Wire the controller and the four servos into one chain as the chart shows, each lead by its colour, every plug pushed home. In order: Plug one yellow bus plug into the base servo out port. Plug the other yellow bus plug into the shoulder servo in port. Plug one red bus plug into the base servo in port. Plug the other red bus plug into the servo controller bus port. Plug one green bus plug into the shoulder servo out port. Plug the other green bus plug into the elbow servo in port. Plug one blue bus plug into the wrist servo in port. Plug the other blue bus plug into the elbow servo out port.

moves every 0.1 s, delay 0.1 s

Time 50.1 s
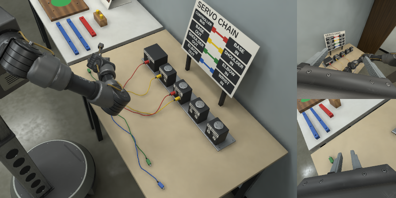C552 R429779530492569572599499512026e463725421 L399636521592529473470505405110e300630588

R461513499500479501500
R467515499500479501500
R473516499500480500500
R484513500500484500500
R492510500500488500500
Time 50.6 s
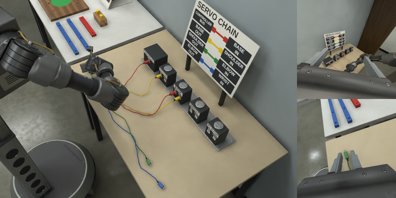C552 R412786529468570564589499545026e462725428 L399636521592529473470505405110e300630588

R497505500500493500500
hold
hold
hold
R499507504500501500500
R498515508
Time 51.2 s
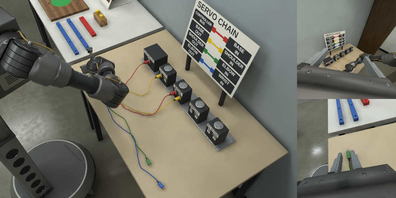C552 R410788529463569561585499553026e462724431 L399636521592529473470505405110e300630588

R498519507
R499516503500501500500
R500512500
R499507499
R500503500
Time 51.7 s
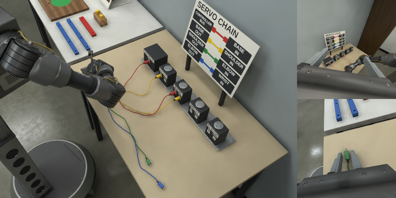C552 R410796531463570562586500551026e458727433 L399636521592529473470505405110e300630588

R500501500
hold
hold
R500500500500500500474
hold
